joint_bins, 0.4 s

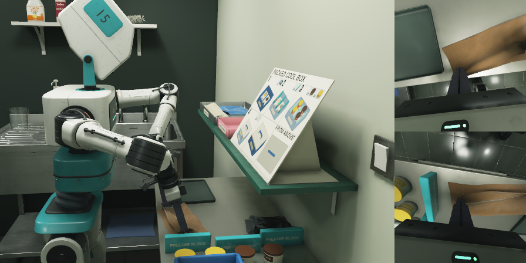R joints 87 47 -114 128 -125 69 89, 391 -171 40, 28 2 -96, -3 100 1, 2. L joints 97 11 -120 121 -111 66 -63, 335 31 40, 19 0 -98, 3 -100 1, 2. Torso joints 408. Base. Camera 301 -1349 673, 11 97 -24, 99 -11 1

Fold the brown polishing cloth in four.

125 130 126 134 126 130 131 0 126 127 127 130 125 128 131 0 128 128 128 128
